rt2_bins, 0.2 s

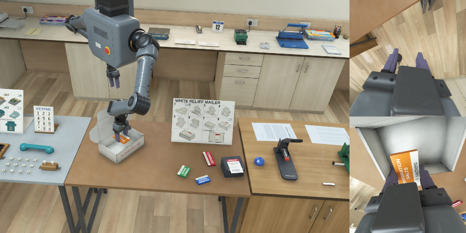R -114 -165 128, 0 0 -100, 99 15 0, 57. L 158 276 202, -4 -22 -97, -15 97 -21, 50. Base. Camera -983 -1462 1442, 58 56 -59, 72 -70 4

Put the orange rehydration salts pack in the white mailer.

0 114 145 125 128 128 127 118 128 128 128 128 128 128 119 128 128 128
